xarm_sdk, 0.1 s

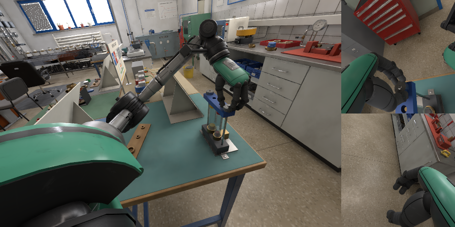R 520 -301 339, -1 0 -100, 87 50 -1, 41, tips 15 19 124, 24 75 125, 6 74 125, -10 40 66, -21 39 59. L 468 226 221, 0 -4 -100, 15 99 -4, 17, tips 17 -29 124, 25 -60 125, 6 -63 126, -10 -43 56, -22 -42 51. Base. Head 49 29. Camera 126 69 449, 49 66 -57, 75 -66 -11
right.set_servo_cartesian([519.8, -300.9, 339.3, -179.5, -0.2, 120.1])
right.set_gripper_position(360)
right.move_thumb(14.5, 19.0, 124.3)
right.move_index(24.1, 75.0, 125.1)
right.move_middle(5.7, 74.4, 125.3)
right.move_ring(-9.5, 40.1, 65.6)
right.move_little(-21.1, 39.0, 59.4)
left.set_servo_cartesian([467.8, 225.9, 220.7, -177.7, 0.3, 171.6])
left.set_gripper_position(153)
left.move_thumb(16.5, -29.2, 124.1)
left.move_index(24.8, -59.9, 125.4)
left.move_middle(6.2, -62.9, 125.7)
left.move_ring(-10.5, -43.1, 55.5)
left.move_little(-22.0, -41.7, 50.7)
base.move(0.0, 0.0, 0.0)
head.move(49.1, 29.1)

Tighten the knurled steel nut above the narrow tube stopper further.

right.set_servo_cartesian([520.8, -301.5, 338.8, -179.5, -0.2, 120.1])
right.set_gripper_position(362)
right.move_thumb(14.6, 19.1, 124.3)
right.move_index(24.1, 75.6, 125.6)
right.move_ring(-9.6, 40.2, 64.7)
right.move_little(-20.7, 38.2, 58.8)
left.set_servo_cartesian([468.3, 225.3, 220.4, -177.8, 0.2, 171.6])
left.set_gripper_position(17)
left.move_thumb(11.6, -63.3, 109.1)
left.move_index(21.0, -42.3, 118.5)
left.move_middle(5.1, -46.5, 118.1)
left.move_ring(-10.7, -43.5, 55.3)
left.move_little(-21.5, -41.6, 50.7)
base.move(0.0, 0.1, 0.0)
